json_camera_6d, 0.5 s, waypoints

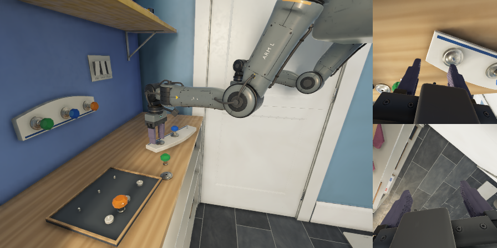R 310 -142 1095, -2 94 35, 83 -18 53, 94. L -131 64 793, -2 94 35, 47 -30 83, 53. Base. Camera 405, 2 -94 -35
{"right": {"position": [0.310, -0.142, 1.095], "rotation": [-0.561, -0.300, 0.771, 0.827, -0.184, 0.531], "gripper": 0.094}, "left": {"position": [-0.131, 0.064, 0.793], "rotation": [-0.884, -0.181, 0.431, 0.467, -0.305, 0.830], "gripper": 0.053}, "base": [0.000, 0.000, 0.000]}

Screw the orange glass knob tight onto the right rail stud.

{"right": {"position": [0.310, -0.142, 1.094], "rotation": [-0.561, -0.300, 0.771, 0.827, -0.185, 0.531], "gripper": 0.094}, "left": {"position": [-0.147, 0.103, 0.677], "rotation": [-0.995, 0.013, -0.100, -0.099, -0.352, 0.931], "gripper": 0.053}, "base": [0.000, 0.000, 0.000]}
